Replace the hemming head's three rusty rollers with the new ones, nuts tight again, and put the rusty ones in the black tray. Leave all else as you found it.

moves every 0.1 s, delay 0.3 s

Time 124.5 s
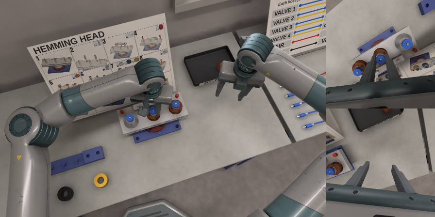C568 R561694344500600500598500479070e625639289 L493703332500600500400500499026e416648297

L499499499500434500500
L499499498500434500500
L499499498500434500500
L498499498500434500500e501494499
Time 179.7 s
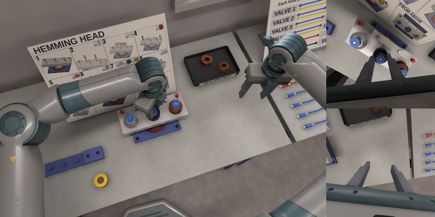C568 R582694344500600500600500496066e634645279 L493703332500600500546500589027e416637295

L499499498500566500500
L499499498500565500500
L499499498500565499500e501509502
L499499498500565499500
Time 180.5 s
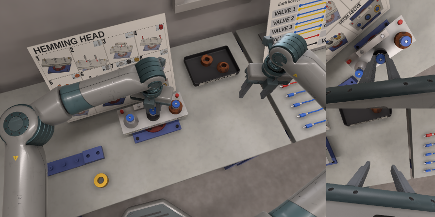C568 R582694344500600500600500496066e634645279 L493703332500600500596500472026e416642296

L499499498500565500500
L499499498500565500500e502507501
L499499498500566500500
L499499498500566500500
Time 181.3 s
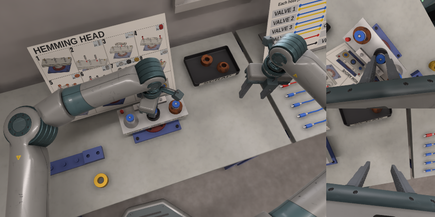C568 R582694344500600500600500496066e634645279 L493703332500600500466500406026e416647297

L499500499500565500500e503505501
L499500499500565500500
L499500499500566500500
L499500499500566499500
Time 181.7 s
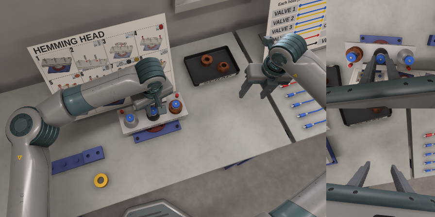C568 R582694344500600500600500496066e634645279 L493703332500600500409500459026e416649297

L499500499500566499500e502504501
L499500499500562499500
L499500499500543500500
hold
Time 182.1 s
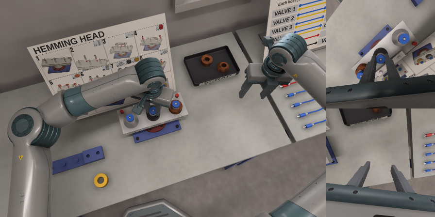C568 R582694344500600500600500497066e634645279 L493703332500600500408500538026e417650298

L500499498500506500500
hold
hold
L500499499500492500515
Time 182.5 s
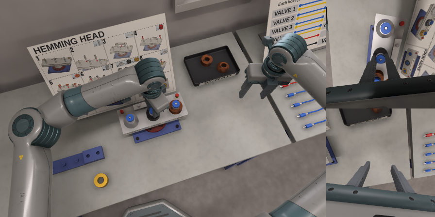C568 R582694344500600500600500496066e634645279 L493703332500600500444500583026e417651298

L499499499500482500512
L499499499500465500500e502498500
L499499498500451500500
L499499499500442500500
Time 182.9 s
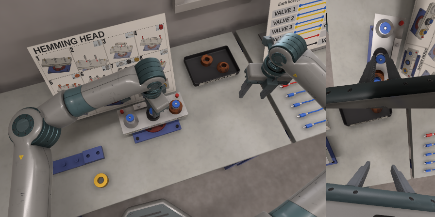C568 R582694344500600500600500496066e634645279 L493703332500600500442500582040e417651298

L499499499500439500500e502497500
L499499499500438500500
L499499498500437500500
L499499498500437500500
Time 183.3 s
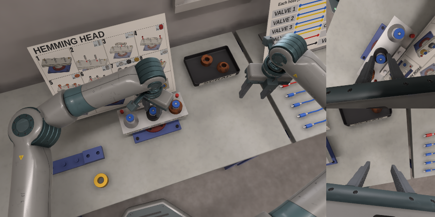C568 R582694344500600500600500496066e634645279 L493703332500600500409500541038e417650298

L499499499500437500500e502495500
L499499499500438501500
L499498499500438501500
L500498498500438500500
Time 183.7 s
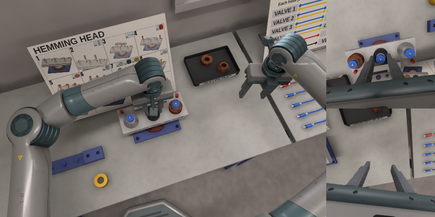C568 R582694344500600500600500496066e634645279 L493703332500600499410500457038e416649297

L499499498501438500500e501497500
L499499498500437500500
L499499499500437500500e501493499
L500499499500437500500
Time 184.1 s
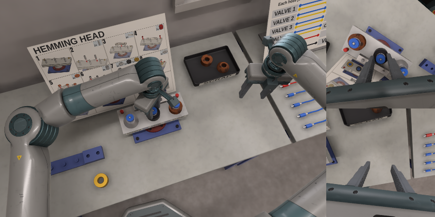C568 R582694344500600500600500496066e634645279 L493703332500600499465500406038e416647297

L499498499500438501500
L499499498500438500500
L499499499500438500500e503495500
L499499499500438500500
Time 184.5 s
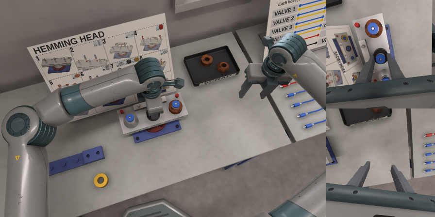C568 R582694344500600500600500496066e634645279 L493703332500600500532500405038e416645297

L500498499500438500500
L500499498500438500500e502494499
L499499498500437500500
L499499498500437500500
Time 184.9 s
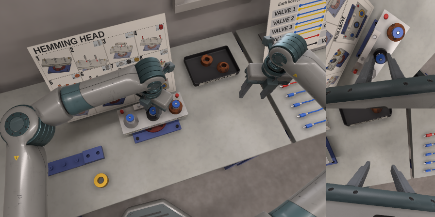C568 R582694344500600500600500496066e634645279 L493703332500600500589500454038e416643297

L499498499500437500500e503492499
L499499499500438500500
L499499499500441500500
L499499499500454500500
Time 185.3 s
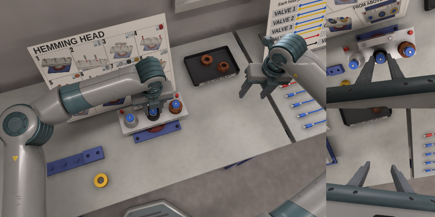C568 R582694344500600500600500496066e634645279 L493703332500600500592500539038e416640296

L499498499500473500484
L499499498500507500500
L500499498500538500500e502505501
L500499498500558499500
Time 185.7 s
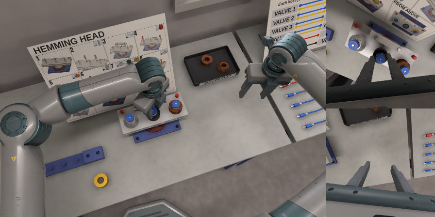C568 R582694344500600500600500496066e634645279 L493703332500600499553501585038e416638296

L500499498500565499500
L500499498500566499494e501510502
L500499498500565499500
L499499498500565499500
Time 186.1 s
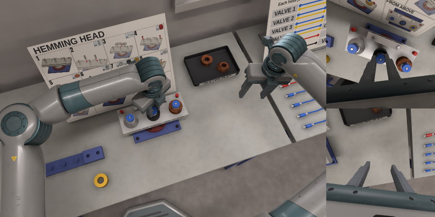C568 R582694344500600500600500496066e634645279 L493703332500600499575501566027e416639296

L499499498500565499500e502509502
L499499498500566499500
L499499498500566500500
L499499498500566500500e504507502
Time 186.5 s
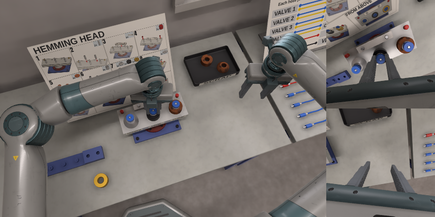C568 R582694344500600500600500496066e634645279 L493703332500600500600500492026e416642296

L499499498500565500500
L499499498500565500500
L499499498500565500500e502506501
L499499498500565500500
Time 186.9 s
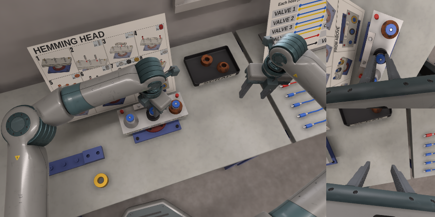C568 R582694344500600500600500496066e634645279 L493703332500600500562500422026e416645297

L499499498500565500500
L499499498500566500500
L499499499500566500500e503506501
L499499499499566500500
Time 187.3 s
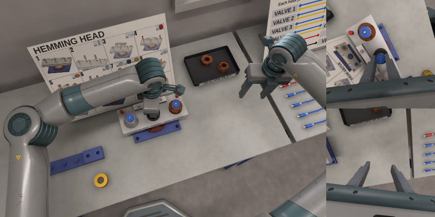C568 R582694344500600500600500496066e634645279 L493703332500600500486500401026e416646297

L499499499499565500500e502503500
L499499499500565500500
L499499499500565499500
L499499499500566499500
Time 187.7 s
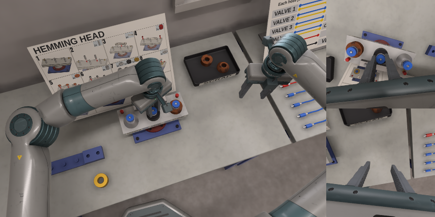C568 R582694344500600500600500496066e634645279 L493703332500600500413500450026e417649297

L499500499500566499500e503502501
L499500499500565499500
L500500499500561499500
L500500499500543499500
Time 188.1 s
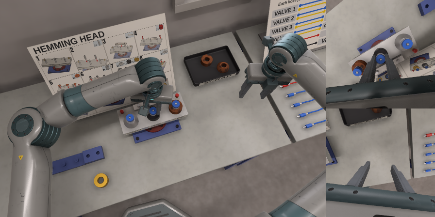C568 R582694344500600500600500496066e634645279 L493703332500600499402500519026e417650298

hold
hold
L500499499500501500500
hold
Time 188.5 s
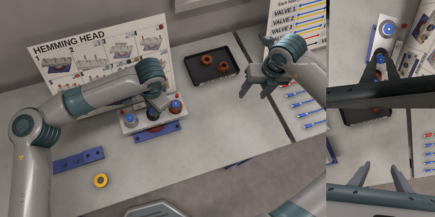C568 R582694344500600500600500496066e634645279 L493703332500600500439500579026e417651298

L500499499500499500515
L500499499500492500511
L500499499500482500500
L499499498500466500500
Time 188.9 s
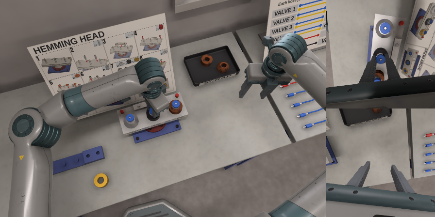C568 R582694344500600500600500497066e634645279 L493703332500600500444500583026e417651298

L499499498500451500500e501498500
L499499498501442500500
L499499499501439500500
L499499499500438500500e499497499
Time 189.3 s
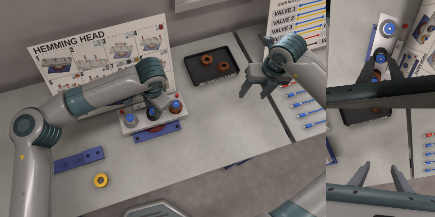C568 R582694344500600500600500496066e634645279 L493703332500600499429500570037e417651298

L499499499500437500500
L499498499500437500500
L499499498500438500500
L499499498500438500500e502495500
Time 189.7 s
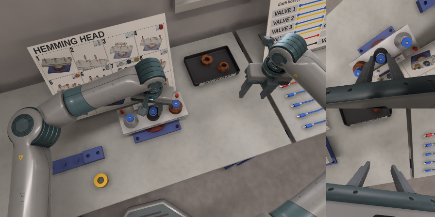C568 R582694344500600500600500496066e634645279 L493703332500600500400500504037e416650298

L499499498500438500500
L499499499500437501500
L499499499500437500500
L500499499500438500500
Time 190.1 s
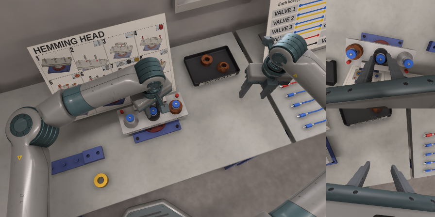C568 R582694344500600500600500496066e634645279 L493703332500600500426500433037e416648297

L499498499500438500500e503494500
L499498498500438500500
L499498498500438501500
L499499498500438500500
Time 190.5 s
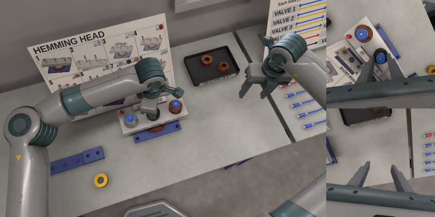C568 R582694344500600500600500496066e634645279 L493703332500600500494500400037e416647297

L500499499500437500500e504495500
L499499499500437500500
L499499499500438500500
L499499498500438500500e502492499
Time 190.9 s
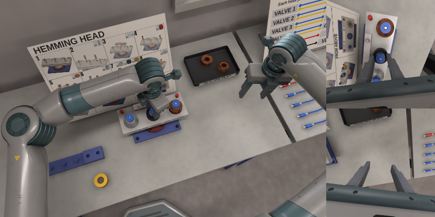C568 R582694344500600500600500496066e634645279 L493703332500600500565500424037e416645297

L499499498500438500500
L499499499500437500500
L500498499500438500500
L499499499500438500500
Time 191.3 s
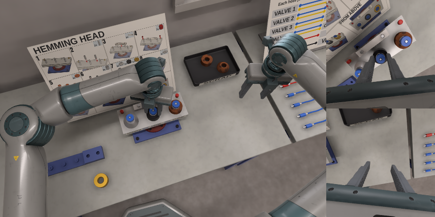C568 R582694344500600500600500496066e634645279 L493703332500600500600500491037e416642296

L500499498500440500500e503493499
L499499498500453500500
L499498499500473500482
L499499499500506500500
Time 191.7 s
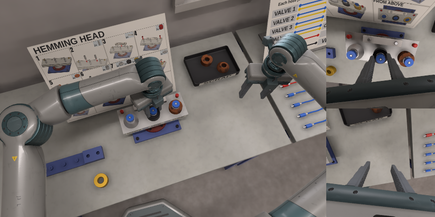C568 R582694344500600500600500496066e634645279 L493703332500600500577500563037e416640296

L499499499500536500500
L499499499500555499500e501508502
L499499499500561499500
L499499499500562499500
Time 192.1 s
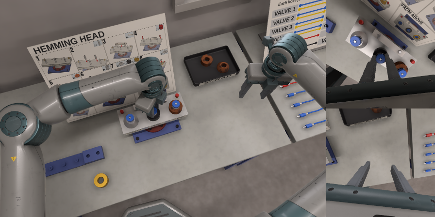C568 R582694344500600500600500496066e634645279 L493703332500600499553501585027e416639296

L499499499501562500490
L499499499501562499500e502508502
L499499498500561499500
L499499498500561500500
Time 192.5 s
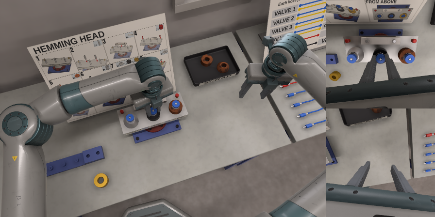C568 R582694344500600500600500496066e634645279 L493703332500600499594500535026e416641296

L499499498500562500500
L499499498500562499500e501505501
L499499498500562499500
L499499498500562500500
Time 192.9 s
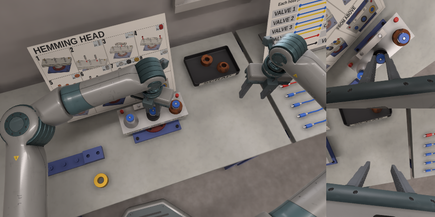C568 R582694344500600500600500496066e634645279 L493703332500600500588500452026e416644297

L499499498500562500500
L499499498500562500500
L499499498500562500500e503504501
L499499498500562500500
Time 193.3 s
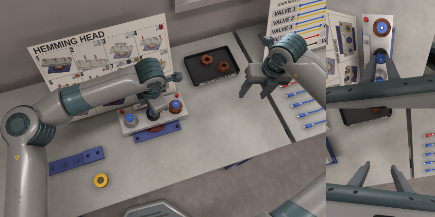C568 R582694344500600500600500496066e634645279 L493703332500600500539500408026e416645297

L499499498500562500500
L499499498500561500500
L499499498500559500500
L499499498500548500500
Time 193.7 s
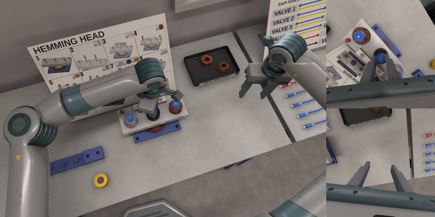C568 R582694344500600500600500496066e634645279 L493703332500600500464500407026e416647297

L499499498500535500500e504501501
L499499498500525500500
L499499498500522500500
L499499498500521500500
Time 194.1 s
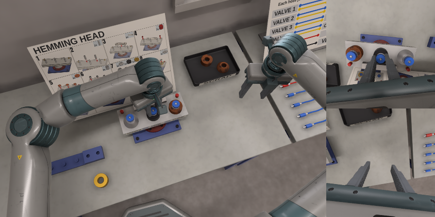C568 R582694344500600500600500496066e634645279 L493703332500600500412500453026e416649297

L499499498500521500500
L499499498500517500500
L499499498500499500500
hold
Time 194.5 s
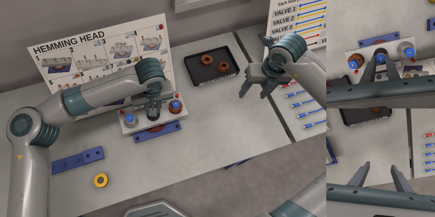C568 R582694344500600500600500496066e634645279 L493703332500600500402500480026e416649297

hold
L499499499500497500500
hold
L499499499500499500514
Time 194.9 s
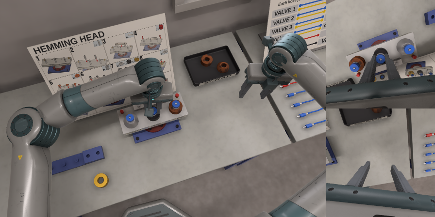C568 R582694344500600500600500496066e634645279 L493703332500600500401500487026e416650297

L499499499500499500512
hold
L499493499
L500487499
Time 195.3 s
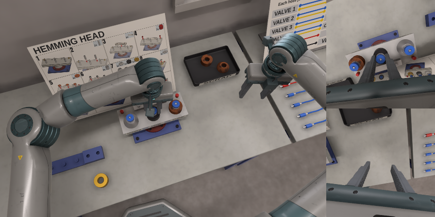C568 R582694344500600500600500496066e634645279 L493703332500600500401500486040e416650297

L501480499501502500500
L504477500500505500504
L511480502500509500500
L520486506500512500500
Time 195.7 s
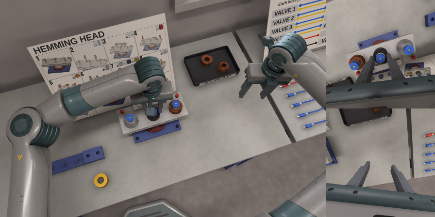C568 R582694344500600500600500496066e634645279 L493702332500600500401500485038e416649297

L529495508500516500500
L534500511501518500500
L534504510501518500500
L532506510501517500500e538500498
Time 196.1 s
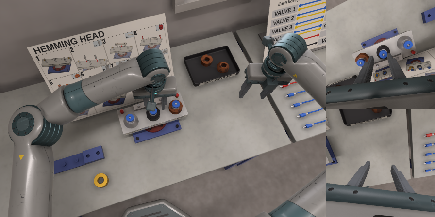C568 R582694344500600500600500496066e634645279 L497695333500600500400500494042e421645297

L525506507501514500500
L518504505501510500500
L509502503501506499500
L504500501
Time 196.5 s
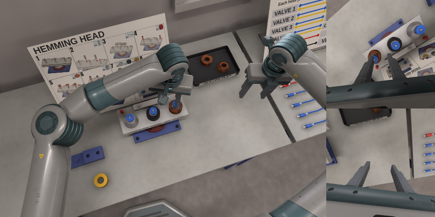C568 R582694344500600500600500496066e634645279 L510696338500600500402500519042e438645297

hold
L499499498500500500500
L499499498
hold
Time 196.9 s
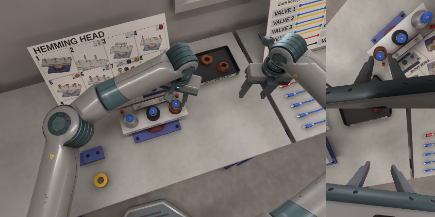C568 R582694344500600500600500496066e634645279 L514698339500600500403500526042e441645297

hold
L499503498
L499508498
L499512498
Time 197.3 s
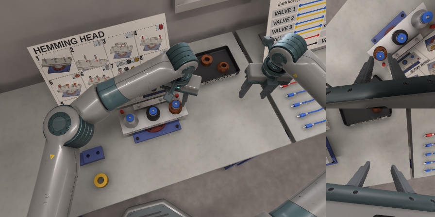C568 R582694344500600500600500496066e634645279 L514698339500600500403500526042e441645297

L500513498
L500510498
L499506498
L499502498
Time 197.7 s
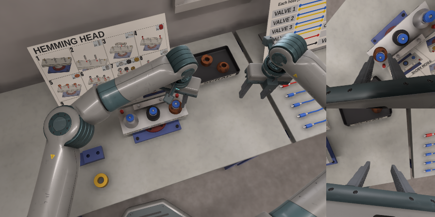C568 R582694344500600500600500496066e634645279 L514701339500600500403500526042e441647297

hold
hold
L499499498500500500477
hold
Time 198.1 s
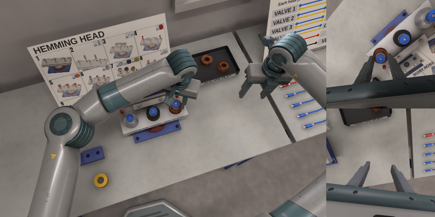C568 R582694344500600500600500496066e634645279 L514703339500600500403500526042e440649298

hold
hold
L499499499500496500500
L499499499500486500500
L499499499500471500490
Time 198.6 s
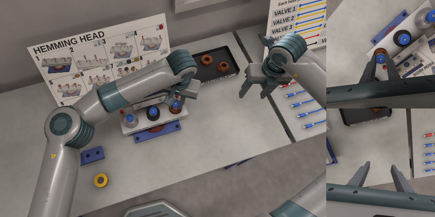C568 R582694344500600500600500496066e634645279 L514703339500600500403500526027e440649298

L499499499501454500500e504498500
L499499499501442500500
L499499499501436500500
L499499499500434500500e502498499
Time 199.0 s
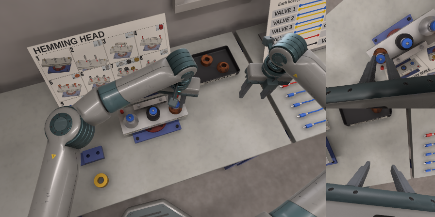C568 R582694344500600500600500496066e634645279 L514703339500600500400500504027e440649298

L499499499500434500500
L499499499500434500500
L499499499500434500500
L499499498500434500500e504498500
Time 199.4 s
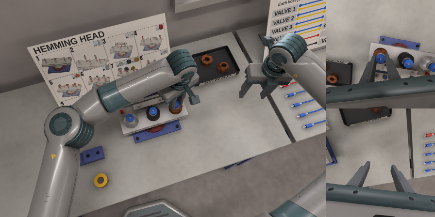C568 R582694344500600500600500496066e634645279 L514703339500600500426500432027e440648298

L499499498501434500500
L499499498500434500500
L499499498500434500500
L499499498500434500500e502497499
